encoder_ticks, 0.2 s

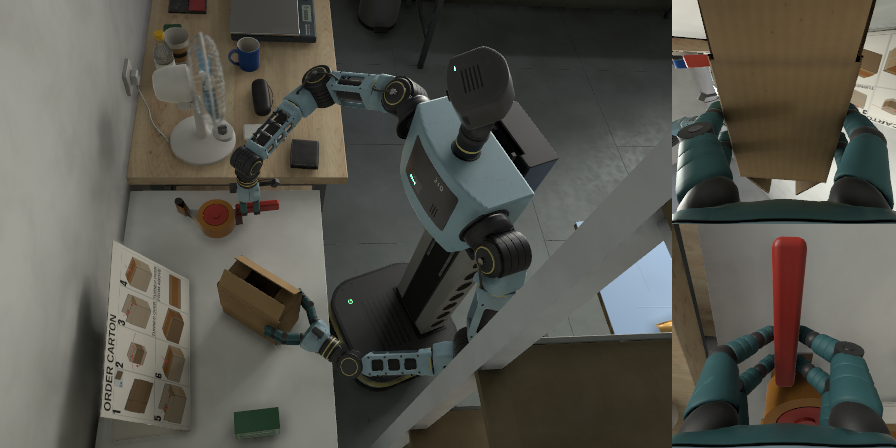R joints 43 55 -62 89 66 -76 -48, 471 -317 66, 1 2 -100, 20 98 2, 15, tips 19 -14 130, 19 17 131, -19 16 131, -19 -15 130. L joints 8 30 -36 79 148 -39 147, 499 61 118, 51 -86 0, 86 51 0, 112, tips 19 64 131, 19 -67 130, -19 -67 130, -19 64 131. Torso joints 757. Base. Camera 718 558 1489, -28 -44 -85, -91 39 10
2537,2678,1343,3066,2796,1178,1500,15,19,-14,130,19,17,131,-19,16,131,-19,-15,130,2142,2389,1634,2943,3734,1607,3716,112,19,64,131,19,-67,130,-19,-67,130,-19,64,131,757,0,0,2048

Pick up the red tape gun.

2555,2744,1412,3156,2872,1160,1568,0,18,17,111,19,-29,95,-19,-27,96,-19,29,96,2140,2391,1636,2944,3735,1605,3715,112,19,75,126,19,-76,125,-19,-76,125,-19,75,126,757,0,0,2048
